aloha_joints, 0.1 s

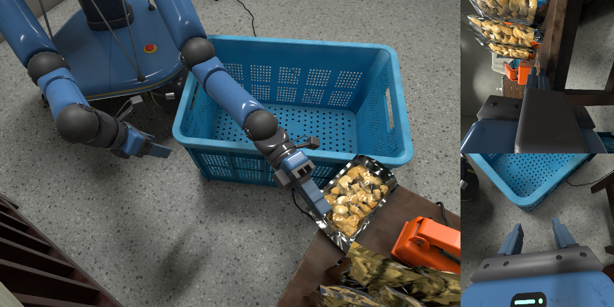R joints -27 50 65 34 -108 88, 576 169 374, -19 49 -85, 77 61 18, 60. L joints 21 41 61 -4 -21 -87, 830 512 424, 91 38 -16, -15 -6 -99, 6. Torso joints 10. Camera 1017 312 1042, -50 5 -87, 17 98 -4
[0.370, 0.724, 1.063, -0.064, -0.372, -1.512, 0.06, -0.471, 0.867, 1.126, 0.585, -1.877, 1.534, 0.64, 0.010]

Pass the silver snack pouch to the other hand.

[0.370, 0.724, 1.063, -0.063, -0.372, -1.512, 0.00, -0.471, 0.867, 1.126, 0.585, -1.877, 1.534, 0.64, 0.010]
